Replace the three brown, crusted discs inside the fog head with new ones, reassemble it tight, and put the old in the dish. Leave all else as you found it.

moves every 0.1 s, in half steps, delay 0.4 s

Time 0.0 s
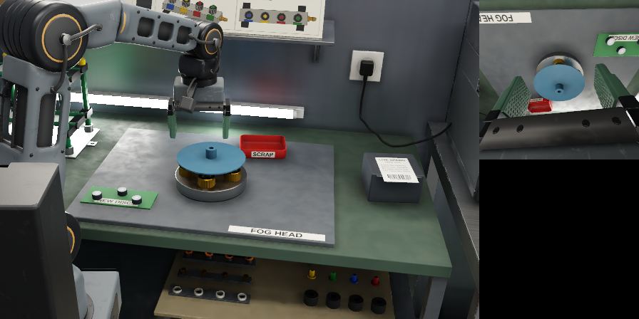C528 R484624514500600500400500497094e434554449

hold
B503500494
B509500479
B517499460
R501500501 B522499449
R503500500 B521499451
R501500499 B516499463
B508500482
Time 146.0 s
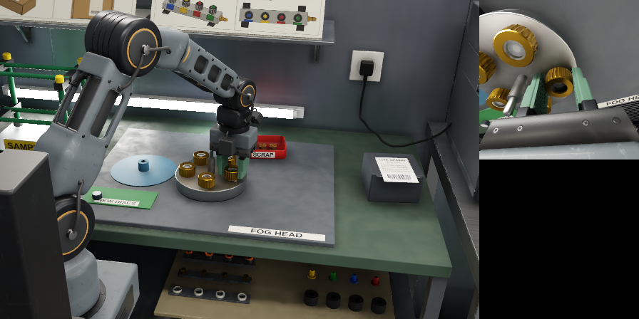C528 R502660538500600500592500462041e455567482

R500500500500382500500
R500500500500384500500
R500500500500386500500
R500500500500386500500
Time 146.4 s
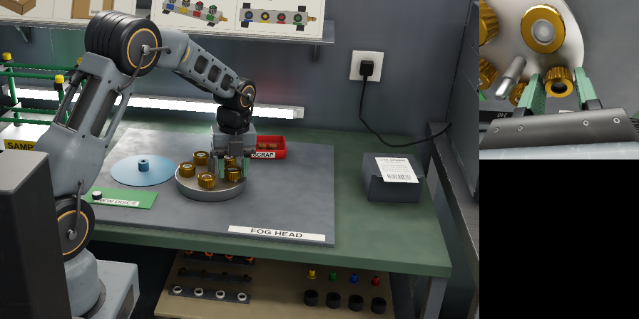C528 R502660538500600500593500537043e455567481

R500500500500384500500
R500500500500384500500
R500500500500384500500
R500500500500384500500
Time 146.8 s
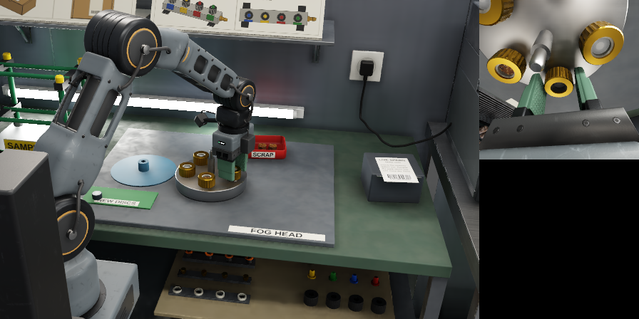C528 R502660538500600500532500595043e455567481

R500500500500384500500
R500500500499384499500
R500500500499384499500
R500500500500384500500
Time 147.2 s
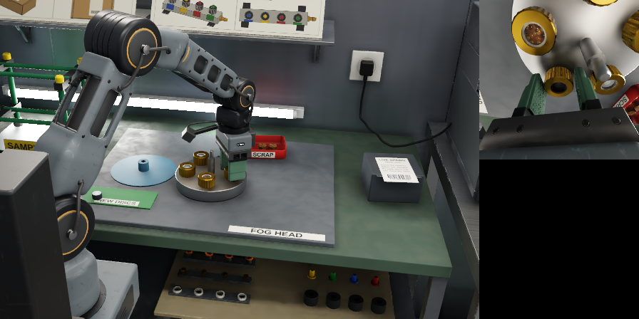C528 R501660538500600500447500585043e455567481

R500500500500384500500
R500500500500384500500
R500500500500384500500
R500500500499384499500
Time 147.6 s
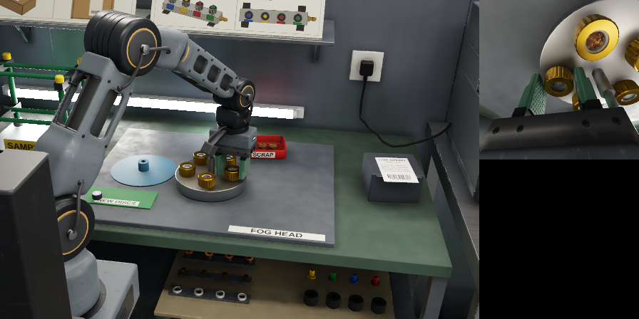C528 R501660538500600500401500513043e455567481

R500500500499384499500
R500500500500384500500
R500500500500386500500
R500500500500386500500
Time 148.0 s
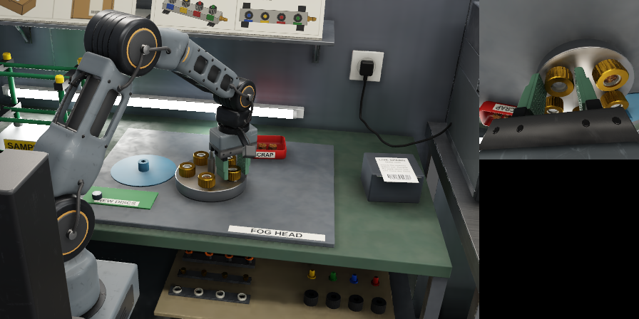C528 R502660538500600500426500432043e455567481

R500500500500384500500
R500500500499390499483
R500500500499426499500
R500500500500466500500
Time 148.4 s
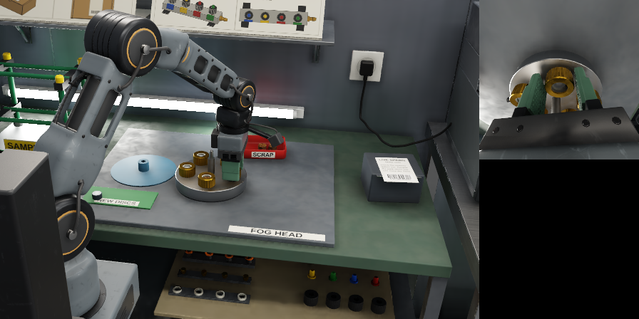C528 R501660538500600500505500400043e455567481

hold
R500500500500498500500
hold
hold
